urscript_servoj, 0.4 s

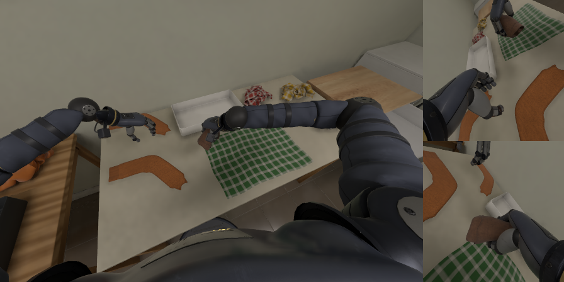R joints 74 46 -94 118 44 -56 52, 489 -88 953, 0 0 -100, 84 54 0, 16, tips 14 32 124, 21 63 126, 4 62 125, -12 57 122, -28 58 109. L joints 67 54 -75 95 96 -55 -33, 542 190 976, -1 0 -100, -39 92 0, 50, tips 15 -14 124, 21 -79 126, 4 -79 125, -13 -79 122, -28 -82 109. Torso joints 767. Base. Head -12 55. Camera 121 -15 1467, 56 -12 -82, -21 -98 0
servoj([1.2920, 0.7947, -1.6420, 2.0578, 0.7660, -0.9723, 0.9090]) # right
rq_move(214) # right
set_thumb([0.014, 0.032, 0.124]) # right
set_index([0.021, 0.063, 0.126]) # right
set_middle([0.004, 0.062, 0.125]) # right
set_ring([-0.012, 0.057, 0.122]) # right
set_little([-0.028, 0.058, 0.109]) # right
servoj([1.1750, 0.9346, -1.3154, 1.6659, 1.6723, -0.9621, -0.5714]) # left
rq_move(122) # left
set_thumb([0.015, -0.014, 0.124]) # left
set_index([0.021, -0.079, 0.126]) # left
set_middle([0.004, -0.079, 0.125]) # left
set_ring([-0.013, -0.079, 0.122]) # left
set_little([-0.028, -0.082, 0.109]) # left
set_torso([0.767])
set_base([0.000, 0.000, 0.0000])
set_head([-0.2097, 0.9612])

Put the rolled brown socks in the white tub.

rq_move(224) # right
set_thumb([0.015, 0.034, 0.124]) # right
set_index([0.021, 0.061, 0.125]) # right
set_middle([0.004, 0.060, 0.124]) # right
set_ring([-0.012, 0.056, 0.122]) # right
rq_move(121) # left
set_index([0.021, -0.080, 0.126]) # left
set_base([0.018, 0.000, 0.0060])
